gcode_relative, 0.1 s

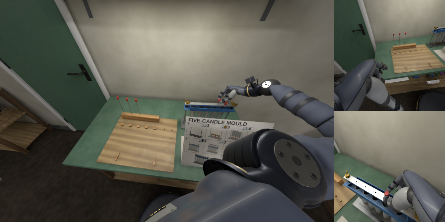R 345 -595 255, 27 48 -83, 88 -47 2, 2, tips 15 34 124, 16 58 125, 7 45 63, -10 43 56, -22 41 51. L 401 341 332, -25 -43 -87, -87 50 0, 72, tips 15 12 123, 16 -105 124, 6 -43 74, -10 -40 66, -22 -39 60. Base. Head -35 47. Camera 116 -46 695, 56 -39 -73, -57 -82 0

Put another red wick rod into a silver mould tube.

T1 G91 G1 X0.1 Y-0.1 Z-6.3 A0.0 B0.0 C0.0 S0.0
T2 G91 G1 X0.0 Y0.0 Z0.0 A0.0 B0.0 C0.0 S71.5
